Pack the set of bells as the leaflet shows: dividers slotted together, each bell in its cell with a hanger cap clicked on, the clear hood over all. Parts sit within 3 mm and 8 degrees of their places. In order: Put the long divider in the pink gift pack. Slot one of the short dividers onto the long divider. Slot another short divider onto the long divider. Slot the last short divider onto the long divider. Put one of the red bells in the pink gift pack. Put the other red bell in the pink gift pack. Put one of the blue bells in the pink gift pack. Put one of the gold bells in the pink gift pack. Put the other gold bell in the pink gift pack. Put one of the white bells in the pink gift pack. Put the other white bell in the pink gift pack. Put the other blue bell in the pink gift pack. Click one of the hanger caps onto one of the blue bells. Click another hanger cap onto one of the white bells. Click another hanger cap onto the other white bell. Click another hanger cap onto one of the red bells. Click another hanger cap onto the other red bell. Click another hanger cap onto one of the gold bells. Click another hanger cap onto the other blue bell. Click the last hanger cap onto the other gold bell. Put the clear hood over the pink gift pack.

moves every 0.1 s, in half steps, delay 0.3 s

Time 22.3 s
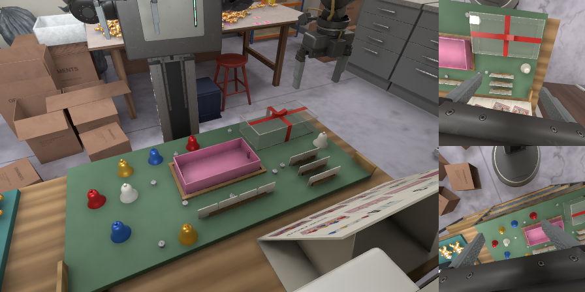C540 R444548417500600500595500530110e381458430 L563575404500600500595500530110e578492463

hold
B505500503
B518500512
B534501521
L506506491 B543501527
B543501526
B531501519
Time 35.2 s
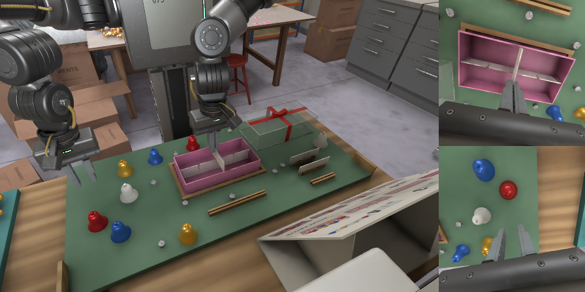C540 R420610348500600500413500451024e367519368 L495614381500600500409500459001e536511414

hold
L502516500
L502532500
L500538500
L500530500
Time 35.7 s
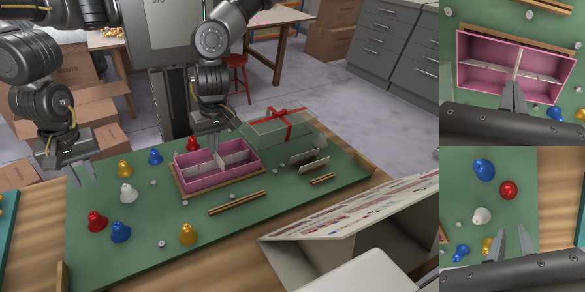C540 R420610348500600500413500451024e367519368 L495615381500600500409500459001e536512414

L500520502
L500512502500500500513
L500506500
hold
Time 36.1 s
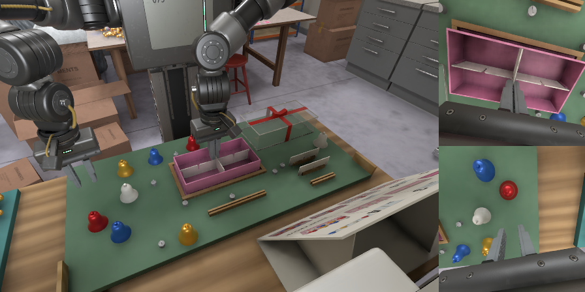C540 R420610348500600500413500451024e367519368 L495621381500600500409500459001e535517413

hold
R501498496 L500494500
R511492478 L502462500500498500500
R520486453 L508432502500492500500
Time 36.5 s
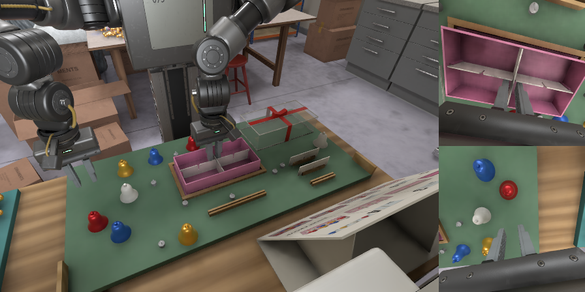C540 R420610348500600500413500451024e367519368 L495623381500600500409500459014e535518413

R530490437 L538436502500472500500
R530498435 L573468505500448500503e565478520
R526508446 L595492503500434500500e581496521
R519512459 L602500503500430500500e583502523
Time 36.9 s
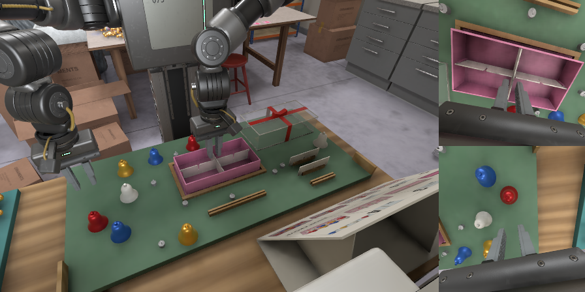C540 R422608342500600500413500451024e372519366 L496614381500600500410500456014e539511415

R509510477 L599504506502430500500
L596504508500430500500
L597504506500432500500
R502498500 L599502506500432500500
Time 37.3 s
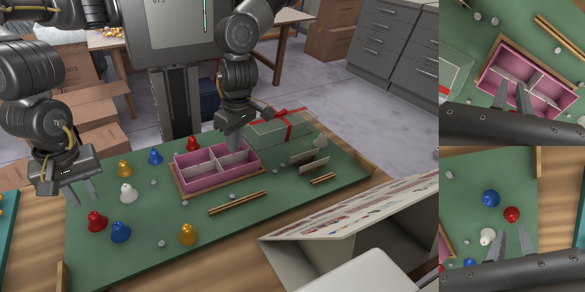C540 R427610332500600500413500451024e380520364 L514612381500600500438500422017e555511419

L601502505500432500500
L599504506500432498500
L599504504500432498500e556510534
L593504505500434500500e550508533
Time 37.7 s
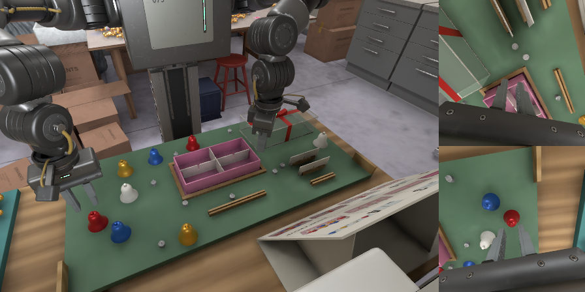C540 R427610332500600500413500451024e380520364 L533613383500600500480500402017e570514426

L579510504500442500500
L560516504500454500500
L535514501500474498500
hold
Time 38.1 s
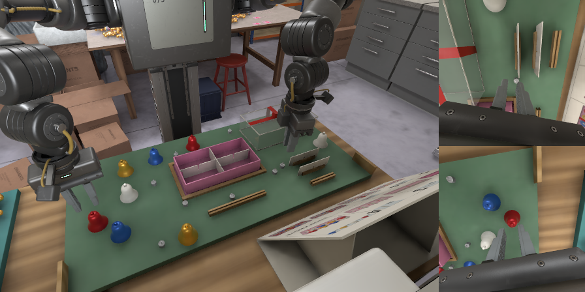C540 R427610332500600500413500451024e380520364 L552614383500600500525500403017e580517432

L500500500
L500498502500500500500
hold
L502506500
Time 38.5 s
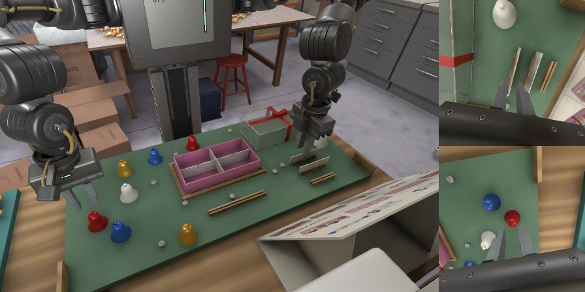C540 R427610332500600500413500451024e380520364 L558616384500600500541500409017e582519433

L500518500
L498528500
L498530500
L500528500
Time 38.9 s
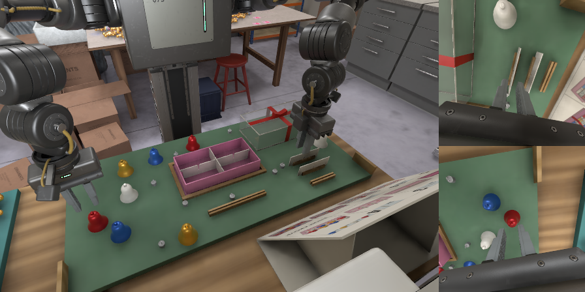C540 R427610332500600500413500451024e380520364 L558616384500600500541500409017e582520433

L502520500
L500512500500500500483
hold
hold
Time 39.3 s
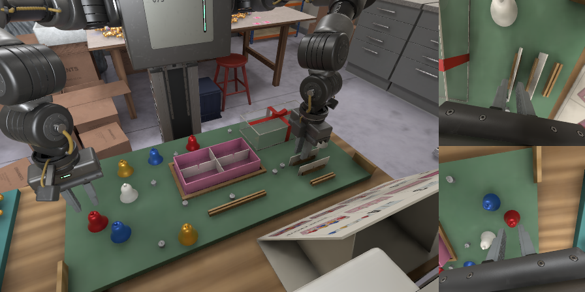C540 R427610332500600500413500451024e380520364 L558622384500600500541500409017e582523432

hold
hold
hold
L500480502500502500500
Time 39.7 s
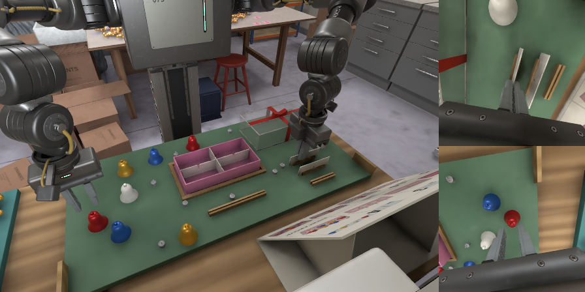C540 R427610332500600500413500451024e380520364 L558623384500600501541500409001e582524432

L498448502500504500500
L483434503500520500500
L456448503500542500500
L432472504500560500500e463466482
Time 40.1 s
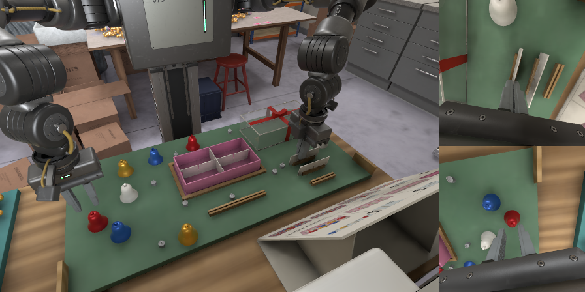C540 R427610331500600500413500451024e380520364 L558619384500600501540500408001e582521432

L422486502500566500500e458472477
L422492502500568500500e456476477
L422494504500568500500
L421492506500568500500
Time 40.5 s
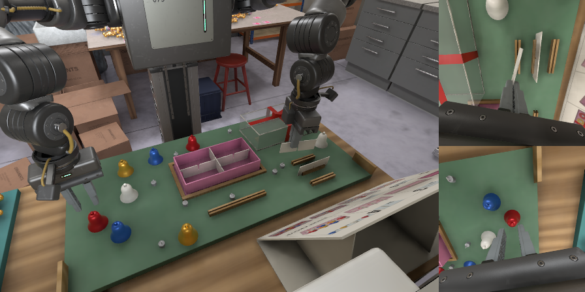C540 R427610332500600500413500451024e380520364 L547612384500600500506500400001e577514430

L419490506500568502500
L422492504502566502500
L423494504502566500500
L422492504500566500500e439480479
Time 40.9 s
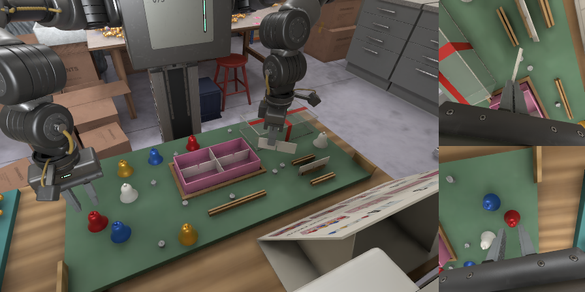C540 R427610332500600500413500451024e380520364 L531610385500600500460500408001e567511426

L422492504500568500500e437478481
L430498504500564500500e441486481
L440508504500554502500e452496484
L461512502500538502500e468504487
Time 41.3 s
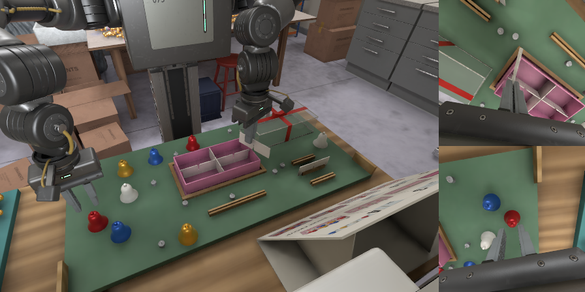C540 R427610332500600500413500451024e380520364 L516609386500600500424501435001e556507421

L481508502
L496502501500506500500
hold
L500500500
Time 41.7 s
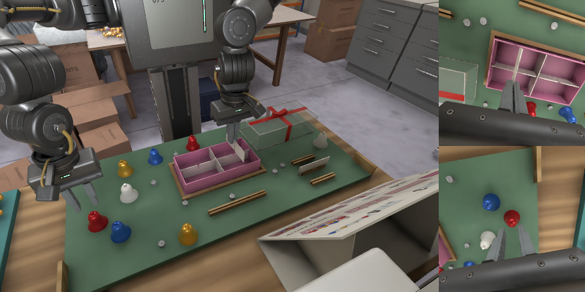C540 R427610332500600500413500451024e380520364 L507610386500600500409500459001e549507419

hold
L500504498
L502506498
L502512500
L500516502
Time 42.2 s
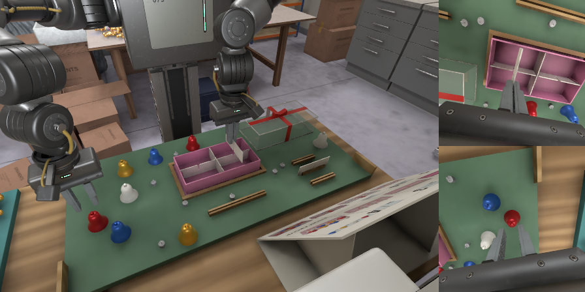C540 R427610332500600500413500451024e380520364 L507611386500600500409500459001e549507419

L500518502
L500514500
hold
L500502500
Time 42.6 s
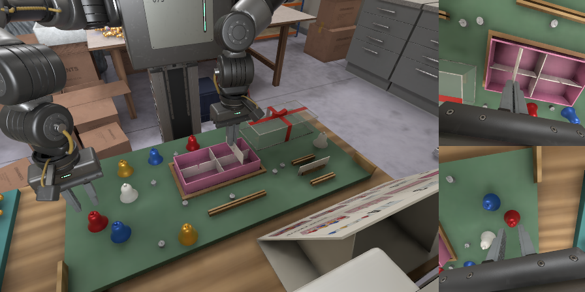C540 R427610332500600500413500451024e380520364 L507613386500600500409500459001e549509418

hold
hold
L500516500
L500532500
L500538502
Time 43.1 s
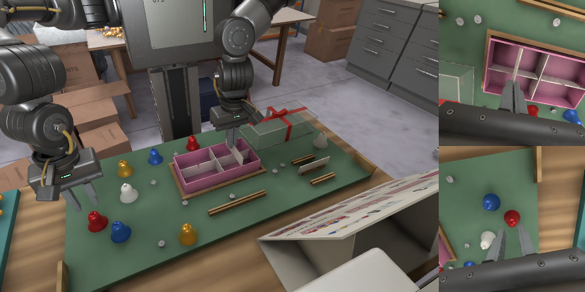C540 R427610332500600500413500451024e380520364 L507615386500600500409500459001e549510417

R500500500 L500530500
L500522500
L500514500498500500513
hold
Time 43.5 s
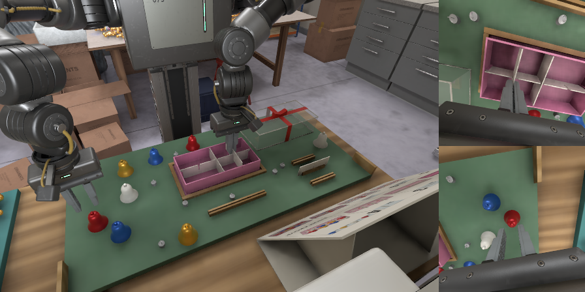C540 R427610332500600500413500451024e380520364 L507621386500600501409500459001e548515416

hold
hold
L500494500
L502462500500498500500
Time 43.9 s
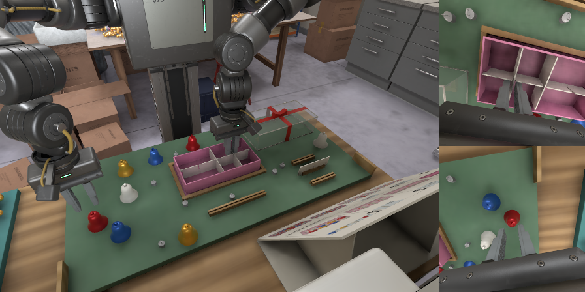C540 R427610332500600500413500451024e380520364 L507622386500600500409500459014e548516416

L506432499500494500500
L532436492500472500500
L560466488500448500503e543482521
L581492482502434500500e555504520
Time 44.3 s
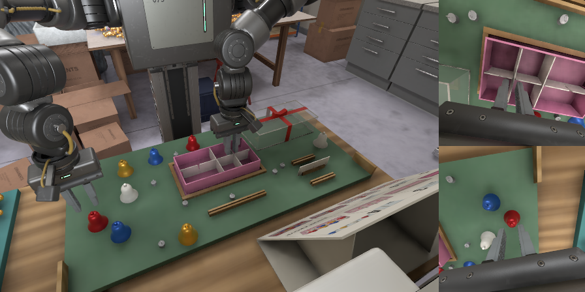C540 R427610331500600500413500451024e380520364 L508616386500600500409500458014e549512417

L588502481502432500500e555510520
L588504481500430500500e555516520
L585504483498430500500e555514522
L583502483500432500500
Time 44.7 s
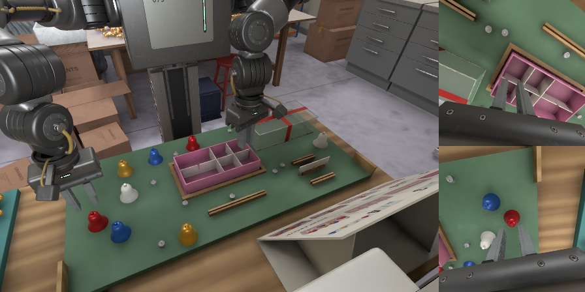C540 R427610332500600500413500451024e380520364 L521612383500600501432500427017e559511421

L588504481500432500500
L586504481500432500500
L586504481500432498500
L586504481500432498500
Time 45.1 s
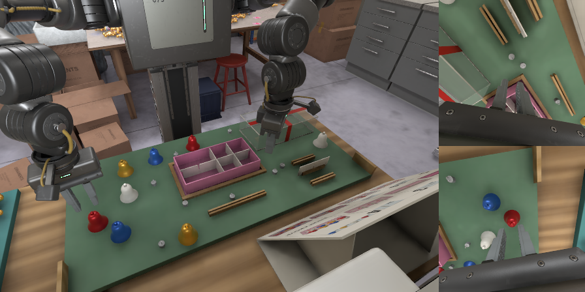C540 R427610332500600500413500451024e380520364 L538613380500600500473500404017e569514425

L583504483500434500500
L571510484500440500500
L555516489500450500500
L532514492500470498500
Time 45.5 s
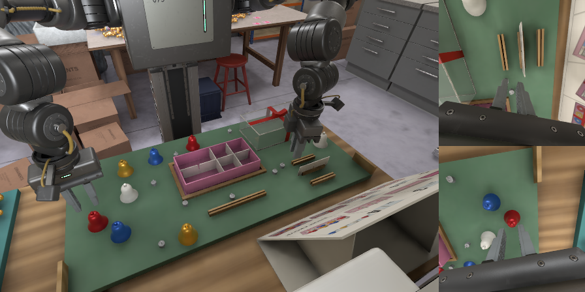C540 R427610332500600500413500451024e380520364 L555614376500600500519500402017e576518428

hold
hold
hold
hold
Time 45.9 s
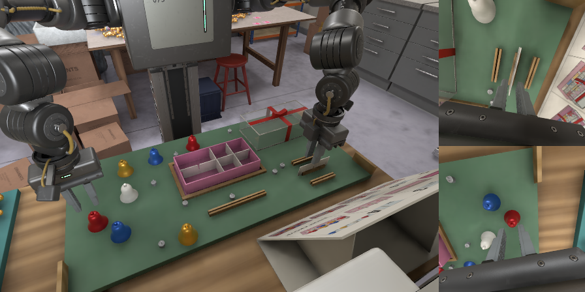C540 R427610332500600500413500451024e380520364 L562616374500600501541501409017e577522429

L502512500
L502524500e498508498
L500532500
L498530500
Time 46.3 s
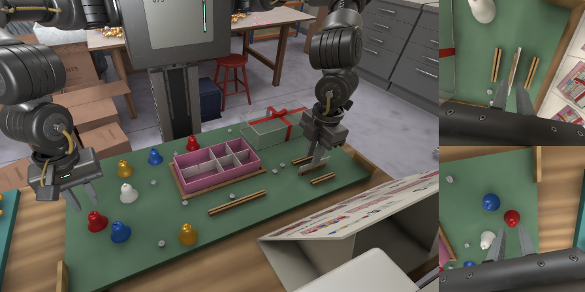C540 R427610332500600500413500451024e380520364 L562616374500600501541500409017e577522428

L500522500
L500516500498500500483
hold
hold
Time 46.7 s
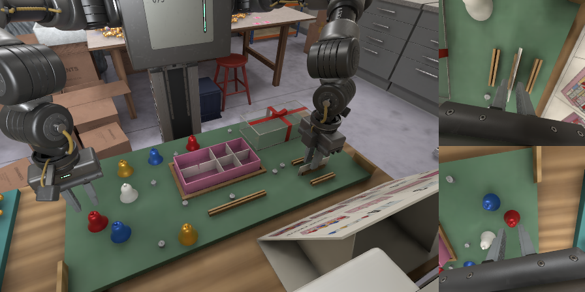C540 R427610332500600500413500451024e380520364 L562622374500600501541501409017e577525427

hold
hold
hold
L500494500
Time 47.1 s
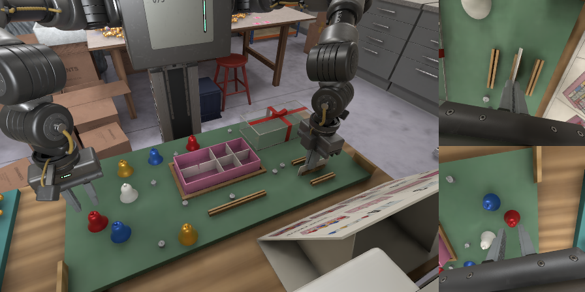C540 R427610332500600500413500451024e380520364 L562623374500600500541500409001e577526428

L500466500500502500500
L492436500500508500500
L459432502500528500500
L422450504500548500500
L395474503502560500500
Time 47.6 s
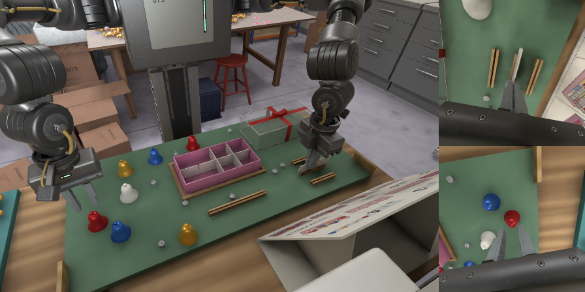C540 R427610331500600500413500451024e380520364 L562619374500600500540500408001e577522428

L390488500502562500500e443474472
L385496501502564500500e435480468
L387496503500562500500e434480472
L385496505500562502500
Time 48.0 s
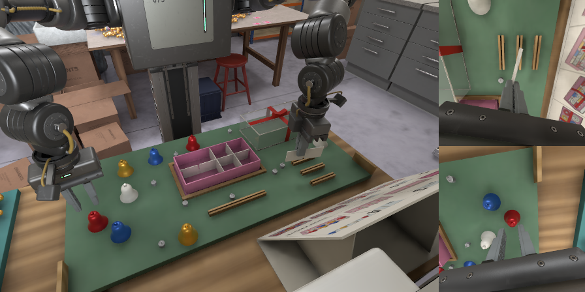C540 R427610332500600500413500451024e380520364 L547610374500600500509500400001e569515425

L387496503500562502500
L385494501500562500500
L387496501500562500500
L385496501500562500500
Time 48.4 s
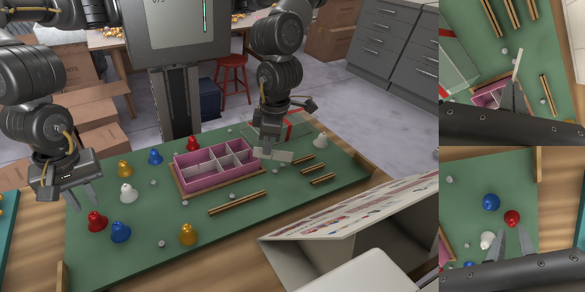C540 R427610332500600500413500451024e380520364 L525610375500600500467500406001e556512419

L387496503500560502500
L391494504500558502500e409490487
L403498502500552500500e414490492
L424506501500544500500
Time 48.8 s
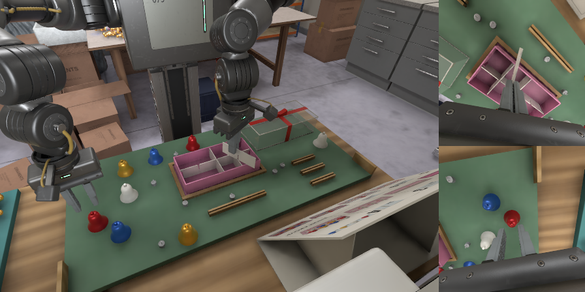C540 R427610332500600500413500451024e380520364 L503609375500600500431500428001e539511415

L447516501500532500500
L473514501500518502500e481516494
Le496510497
hold
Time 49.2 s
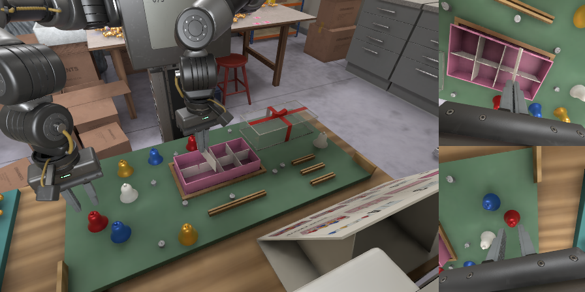C540 R427610332500600500413500451024e380520364 L485609375500600500411501454001e525510414

hold
hold
L500502500
L500506498
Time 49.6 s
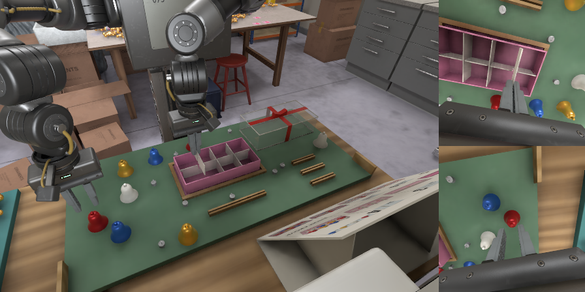C540 R427610332500600500413500451024e380520364 L483611375500600500409500459001e524512413

L502512498
L500516498
L500518500
L500514500
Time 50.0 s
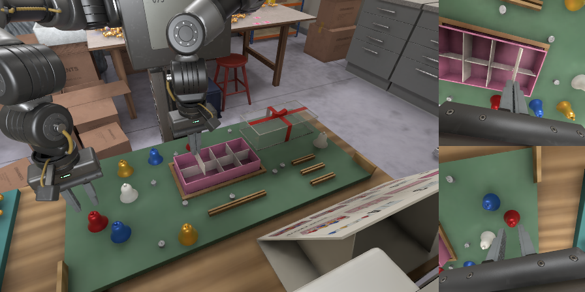C540 R427610332500600500413500451024e380520364 L483611375500600500409500459001e524512413

hold
L500502500
L500500502
hold
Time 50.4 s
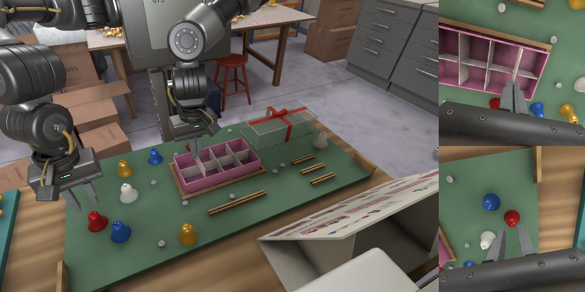C540 R427610332500600500413500451024e380520364 L483614375500600500409500459001e524514412

hold
R500512500 L500516500e503520495
R500526500 L500532500e506542489
R500536500 L500538500
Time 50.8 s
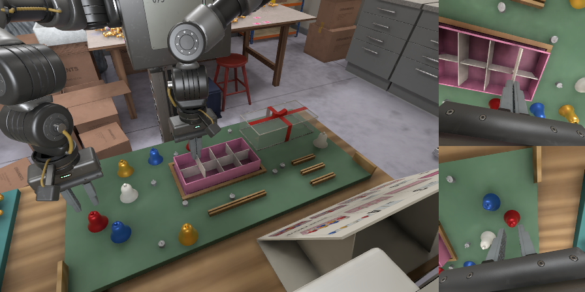C540 R427610332500600500413500451024e380520364 L483615375500600500409500459001e524514412

R500534498 L502530498
R500526500 L502520500
R500514502 L500514502
R500506502
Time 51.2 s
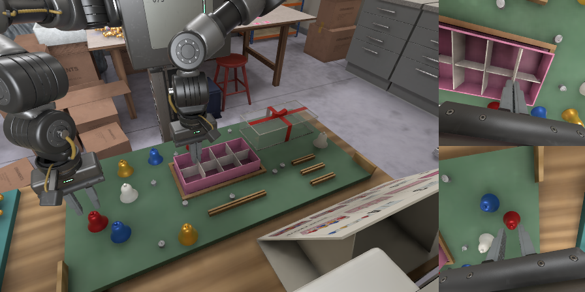C540 R427615331500600500413500451024e380523363 L483620375500600500409500459001e525521411

R502502500500502500500
hold
R500500500500500500476 L500504500500500500513
hold
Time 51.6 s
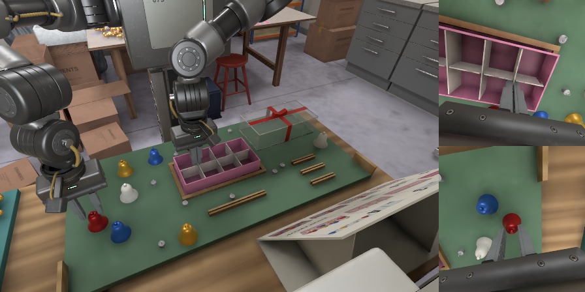C540 R427618332500600500413500451024e381525363 L483622375500600500409500459001e525522411

R500500500
L500502500
hold
hold
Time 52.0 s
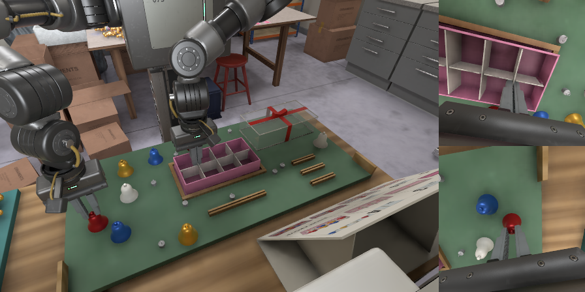C540 R427618332500600500413500451006e380525363 L483622375500600500409500459012e525523411

R509488506 L502480502500500500510
R525466515 L502448502
R549456529 L512432521
R575464544e548474496 L531444556
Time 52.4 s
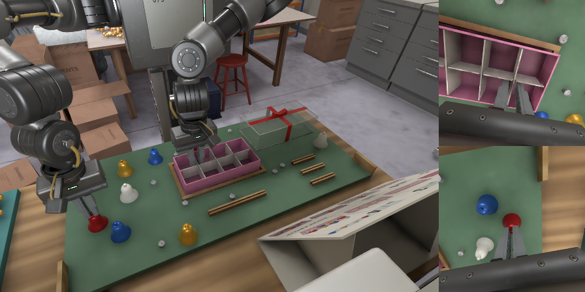C540 R427617332500600500413500452006e381524363 L483622375500600500409500459024e525522411

R591476554 L548464584
R601480556 L556478595
R599482555 L554484593
R597482555e582478501 L547484587
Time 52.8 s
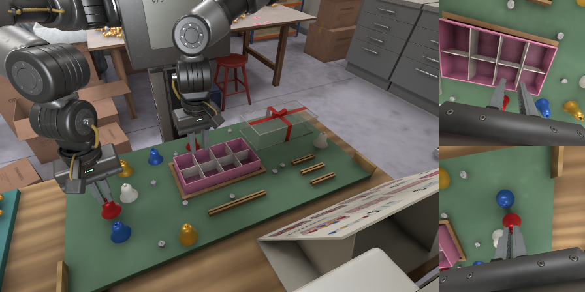C540 R440610339500600500413500451006e388520362 L488611384500600499409500459024e534512414

R596482557e588464508 L541490576
R598480557 L534500562
R593482554 L522508539e521496508
R587484551 L510506519
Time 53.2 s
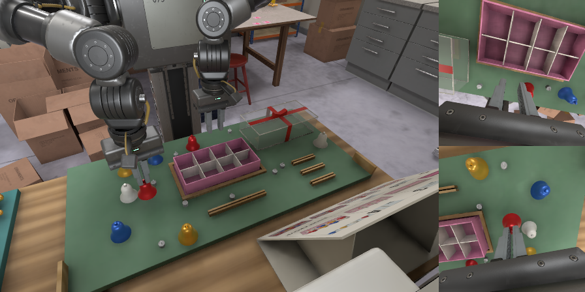C540 R460607350500600500413500451006e404515362 L497608401500600499409499459024e549508418

R571494541
R555504532
R534510521
R518508510
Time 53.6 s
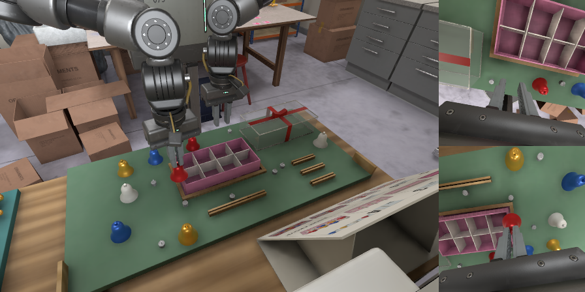C540 R477604360500600500413500452006e420513364 L500609406500600499409500459024e551507419

hold
hold
hold
R498512500
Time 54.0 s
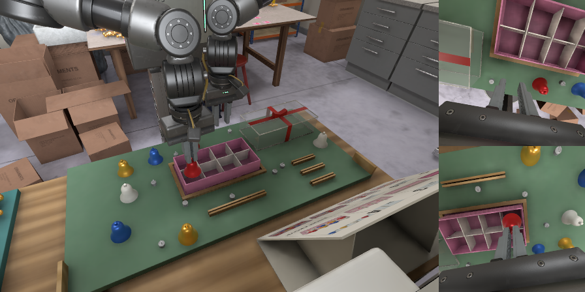C540 R481606362500600500413500452006e424515365 L500609406500600500409500459024e551507419

R498526500
R498546500
R498554500
R500546500
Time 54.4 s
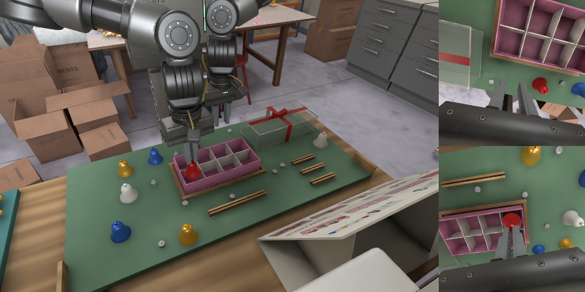C540 R481608362500600500413500451006e424516365 L500609406500600500409500459024e551508419

R500530502500500500514
hold
hold
R500500500
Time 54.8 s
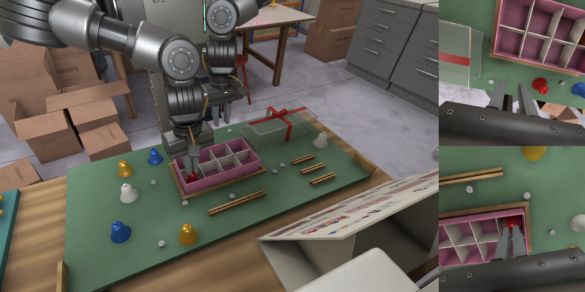C540 R481616362500600500413500451006e425522363 L500609406500600500409500459024e551508419

R500494498500500500504 L494500499
R497464495 L467494493
R488434489 L435490489
R459440463e457454501 L411492484
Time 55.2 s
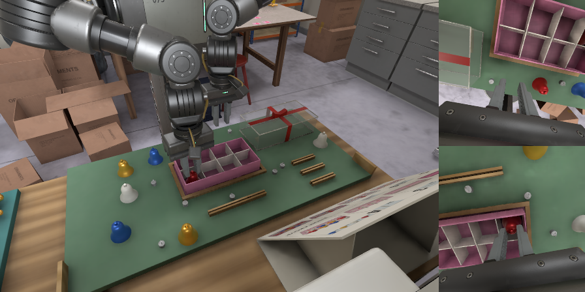C540 R481617362500600500413500451024e425523363 L500609406500600500409500459024e551508419

R430470436e436472495 L405500484
R413496419 L419512485
R410502412 L441518488
R412502412 L471514494
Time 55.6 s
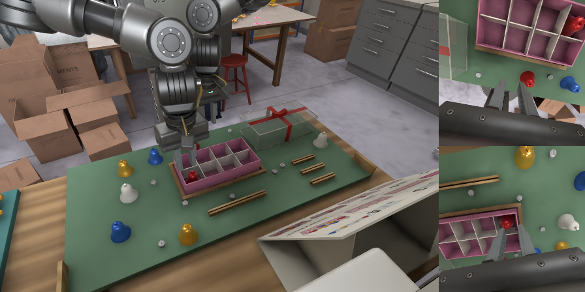C540 R474607356500600500413500451024e418515364 L485607403500600500409500459024e538508416

R415500417 L490504498
R416500421 L500500502500500500500
R421504426
R437510440
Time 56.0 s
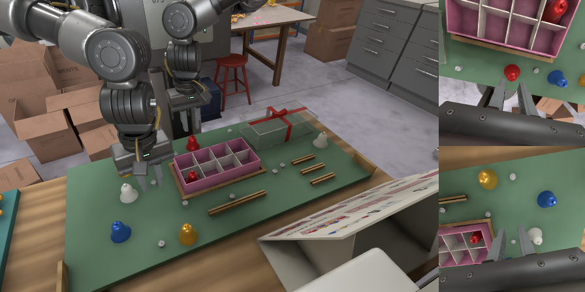C540 R457607339500600501413500451024e404516362 L478610401500600500409500459024e530511414

R453516453
R474512476
R491504492
hold
